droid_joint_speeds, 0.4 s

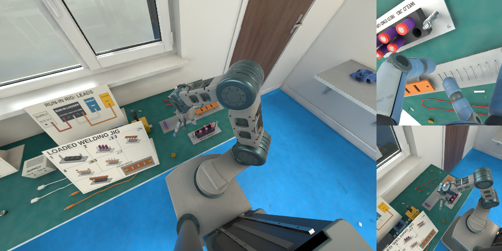R joints 80 -117 22 114 22 45 -2, 416 -44 125, 11 -25 -96, 92 39 0, 22, tips 0 -20 158, 124 0 138, 0 21 158, -124 0 138. Torso joints 543. Base. Head -23 57. Camera 5 136 771, 50 -21 -84, -39 -92 0

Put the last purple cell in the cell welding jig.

[-0.20, 0.43, 0.41, -0.76, -0.42, 0.55, 1.70, 0.86, 0.000, 0.000, 0.000, 0.000, 0.000, 0.000, 0.000, 0.000, 0.000, 0.000, 0.000, 0.000, 0.000, 0.000, 0.000, 0.000, 0.00, 0.00]
